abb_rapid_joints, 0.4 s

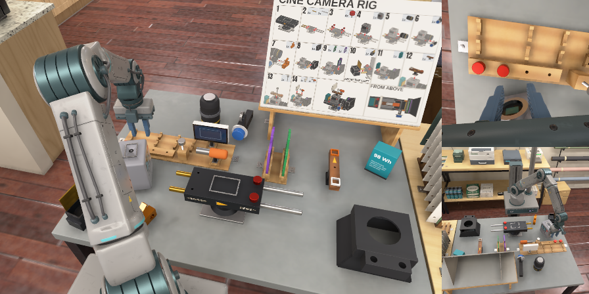R joints -39 39 -19 89 14 54 4, 569 250 104, 0 0 -100, 21 -98 0, 33. Torso joints 580. Base. Camera -112 -196 795, 68 18 -71, 23 -97 -2
MoveAbsJ [-38.8,39.3,-18.6,88.9,14.1,54.1,3.6], vmax, fine, tool0;
g_MoveTo 33.5;
Set_torso [580.0];
Set_base [0.0,0.0,0.0];

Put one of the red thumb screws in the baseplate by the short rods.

MoveAbsJ [-36.5,43.7,-13.2,86.0,11.8,51.2,-9.8], vmax, fine, tool0;
